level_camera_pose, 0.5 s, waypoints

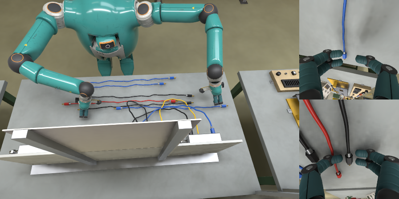R -350 927 379, -33 94 -5, 10 -1 -99, 27, tips 0 -23 129, 12 21 129, -12 22 130. L 408 872 434, 35 93 -14, -5 17 98, 27, tips 0 23 129, 12 -22 130, -12 -21 130. Base. Camera 931, 3 90 44, 100 -3 0
R413732345467594495510499401027t500500500i500500500m500500500 L602718358535593486495517598027t500500500i500500500m500500500 B500500500

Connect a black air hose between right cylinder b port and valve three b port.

R413732345467594496510499401013t500506500i500493501m500491500 L602718358535593486495517598028
